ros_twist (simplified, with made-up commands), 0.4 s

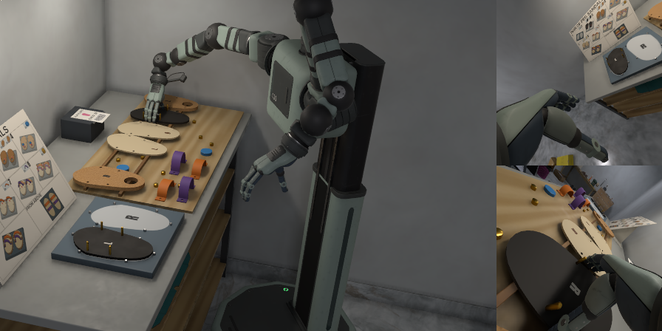R 349 -586 27, -2 4 -100, 50 86 3, 81, tips 12 -25 95, 18 103 96, 3 103 97, -10 104 94. L 327 415 297, -1 -1 -100, -100 -1 1, 81, tips 13 10 103, 18 -89 104, 3 -90 105, -11 -90 102. Base. Camera 844 1582 1051, -33 -81 -48, -94 33 9

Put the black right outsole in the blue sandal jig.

right_twist: {linear: {x: -0.005, y: -0.005, z: -0.014}, angular: {x: 0.00, y: 0.00, z: 0.00}}
right_gripper: {position: 0.081}
right_thumb: {thumb_x: 0.000, thumb_y: 0.000, thumb_z: 0.000}
right_index: {index_x: 0.000, index_y: 0.000, index_z: 0.000}
right_middle: {middle_x: 0.000, middle_y: 0.000, middle_z: 0.000}
right_ring: {ring_x: 0.000, ring_y: 0.000, ring_z: 0.000}
left_twist: {linear: {x: 0.000, y: 0.000, z: 0.000}, angular: {x: 0.00, y: 0.00, z: 0.00}}
left_gripper: {position: 0.081}
left_thumb: {thumb_x: 0.000, thumb_y: 0.000, thumb_z: 0.000}
left_index: {index_x: 0.000, index_y: 0.000, index_z: 0.000}
left_middle: {middle_x: 0.000, middle_y: 0.000, middle_z: 0.000}
left_ring: {ring_x: 0.000, ring_y: 0.000, ring_z: 0.000}
cmd_vel: {linear: {x: 0.000, y: 0.000}, angular: {z: 0.000}}
